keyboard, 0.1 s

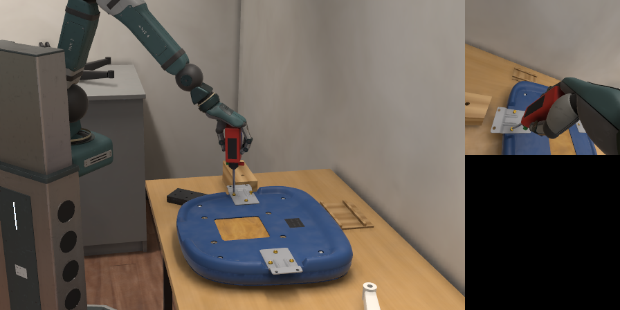R 18 569 1633, 7 99 10, 96 -4 -29, 36, tips 13 20 124, 22 70 125, 5 73 126. Base. Camera 787, 1 34 94, 100 -3 0

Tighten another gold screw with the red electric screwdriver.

> r2 w7 x15
